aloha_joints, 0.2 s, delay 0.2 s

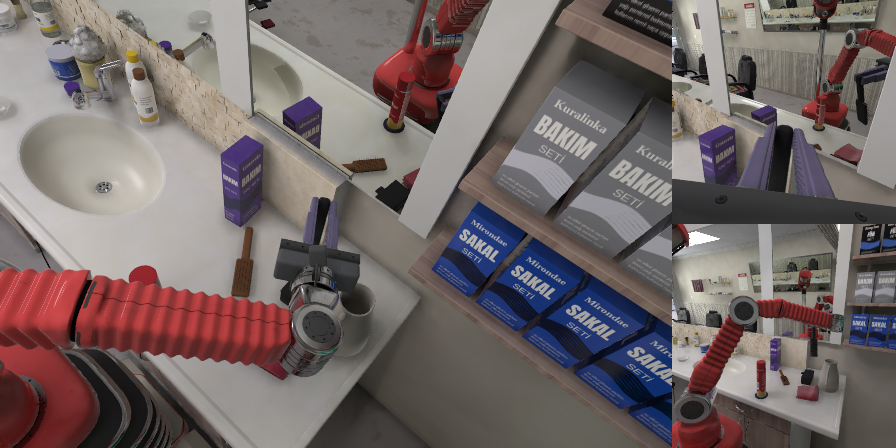R joints 49 22 81 83 83 -98, 625 -294 1281, 81 57 -14, 56 -82 -7, 23. Camera 203 -542 1853, 56 28 -78, 62 -77 17
[0.863, 0.392, 1.405, 1.451, 1.443, -1.713, 0.18]

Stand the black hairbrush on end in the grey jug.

[0.954, 0.653, 1.127, 1.675, 1.642, -1.743, 0.00]
